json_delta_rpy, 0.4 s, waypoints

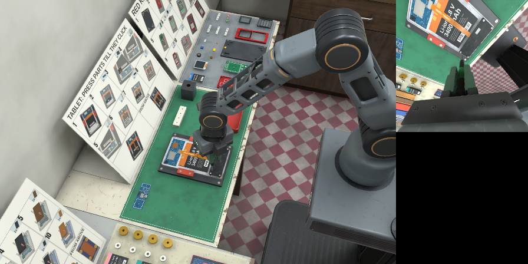R 466 88 125, 0 0 -100, -70 -71 0, 13. Base. Camera 294 742 1121, 19 -57 -80, -96 -30 -1

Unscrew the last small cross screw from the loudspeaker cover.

{"arm": {"position": {"x": 4.2, "y": 0.3, "z": -2.0}, "rotation": {"roll": -0.1, "pitch": -0.1, "yaw": -53.8}, "grip": 0.07}, "base": {"forward": 0.1, "left": 0.0, "turn_left": 0.0}}
